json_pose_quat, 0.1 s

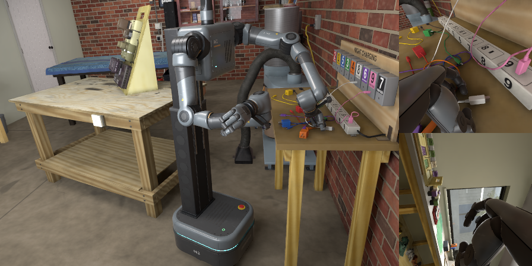R 385 -487 1055, -59 -65 -49, 45 -76 47, 16, tips 17 24 107, 26 69 109, 6 44 75, -13 40 67. L 589 146 862, 42 5 -90, 30 -95 8, 14, tips 17 -25 107, 26 -68 109, 6 -44 75, -13 -40 66. Base. Camera 843 -1241 1438, -54 75 -39, 83 56 -8
{"right": {"position": [0.385, -0.487, 1.055], "rotation": [0.327, 0.854, 0.114, -0.387], "gripper": 0.016, "thumb": [0.017, 0.024, 0.107], "index": [0.026, 0.069, 0.109], "middle": [0.006, 0.044, 0.075], "ring": [-0.013, 0.040, 0.067]}, "left": {"position": [0.589, 0.146, 0.862], "rotation": [0.008, 0.963, 0.155, 0.219], "gripper": 0.014, "thumb": [0.017, -0.025, 0.107], "index": [0.026, -0.068, 0.109], "middle": [0.006, -0.044, 0.075], "ring": [-0.013, -0.040, 0.066]}, "base": [0.000, 0.000, 0.000]}

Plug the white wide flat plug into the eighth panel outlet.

{"left": {"position": [0.589, 0.146, 0.863], "gripper": 0.013, "thumb": [0.017, -0.027, 0.107], "index": [0.026, -0.066, 0.109]}}
